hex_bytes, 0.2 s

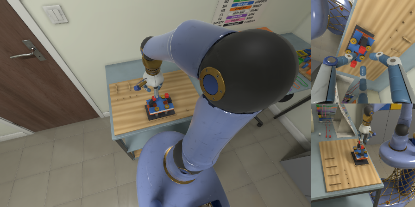R -7 510 403, 2 100 8, -24 -7 97, 36, tips 0 -27 146, 22 13 146, -22 13 146. Base. Head -15 57. Camera 728, 0 84 54, 100 0 0

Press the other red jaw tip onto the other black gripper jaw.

7B189D72980080080087480077F80187384380378A846800800800800800800
